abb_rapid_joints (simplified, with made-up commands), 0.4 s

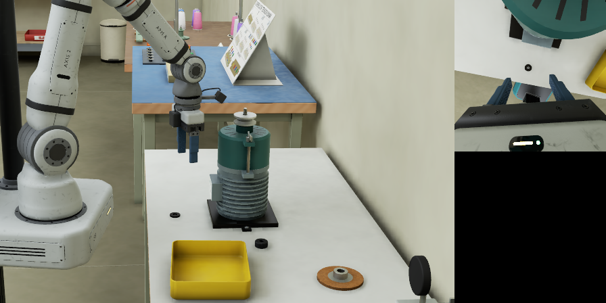R joints -37 8 130 0 42 10, 355 225 896, 1 0 -100, 47 -88 0, 72. Torso joints 407. Base. Camera 558 -1609 1531, -5 95 -32, 100 6 3
MoveAbsJ [-37.4,8.0,129.8,-0.2,41.9,9.6], v10, fine, tool0;
g_MoveTo 72.0;
Set_torso [406.8];
Set_base [0.0,0.0,0.0];

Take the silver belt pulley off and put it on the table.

MoveAbsJ [-34.0,6.8,115.0,0.0,58.1,12.1], v300, fine, tool0;
Set_base [0.2,0.0,0.0];
